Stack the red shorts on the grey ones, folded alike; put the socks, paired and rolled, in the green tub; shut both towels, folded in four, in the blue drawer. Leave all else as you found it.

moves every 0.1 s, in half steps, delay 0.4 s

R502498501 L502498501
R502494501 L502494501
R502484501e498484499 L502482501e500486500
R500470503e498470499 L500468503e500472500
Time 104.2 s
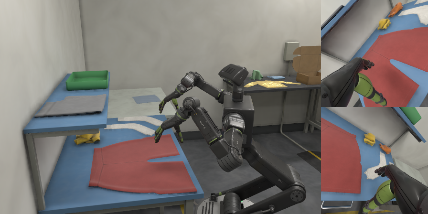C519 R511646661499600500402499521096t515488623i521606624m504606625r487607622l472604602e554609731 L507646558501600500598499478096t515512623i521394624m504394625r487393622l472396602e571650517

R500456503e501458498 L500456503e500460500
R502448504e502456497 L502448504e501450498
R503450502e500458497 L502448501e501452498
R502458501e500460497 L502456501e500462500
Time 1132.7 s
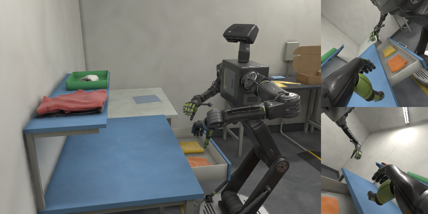C519 R544655666470558424480419446032t515525623i521571625m504574624r488575622l473577609e611632769 L548645555489597522516524404073t515497624i521409625m504409625r487409622l473408608e626589516

hold
B497500500
B489500500
B478500500
B466500501
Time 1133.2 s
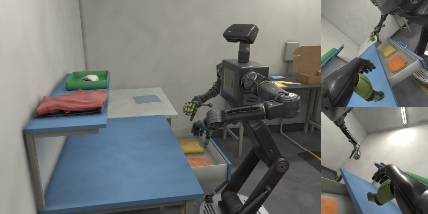C519 R544655666469557424479418447039t515520624i521574625m504574625r488575622l473577609e613633768 L548645555489597522516524404073t515497624i521409625m504409625r487409622l473408608e626589516

B456500501
B448500501
B443500500
B441500500
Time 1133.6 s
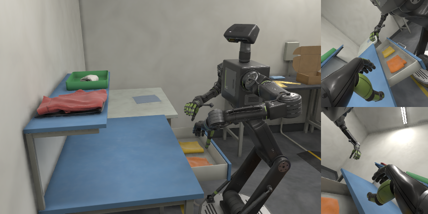C519 R547656666470557424479418447039t515519624i521574625m504574625r488575622l473577609e618633769 L551645555489597523516524404073t515497624i521409625m504409625r487409622l473408608e631589517

B442499501
B444499501
B449500501
B457500500
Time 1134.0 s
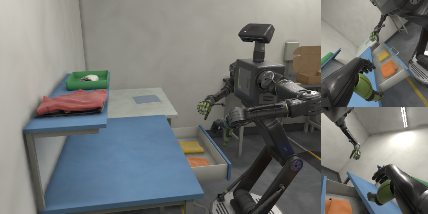C519 R571655669470557424480418447039t515519624i521574625m504574625r488575622l473577609e639633772 L575645558489597522516524404073t515497624i521409625m504409625r487409622l473408608e653588520

B466500500
B477500500
B489500500
hold
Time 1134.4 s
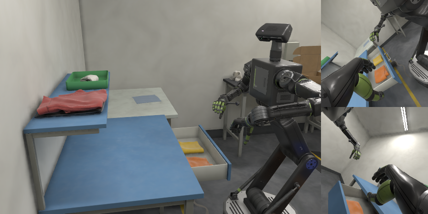C519 R595655673470557424480418447039t515519624i521574625m504574625r488575622l473577609e663633776 L599645562488597522516524404073t515497624i521409625m504409625r487409622l473408608e677589524

hold
hold
hold
hold
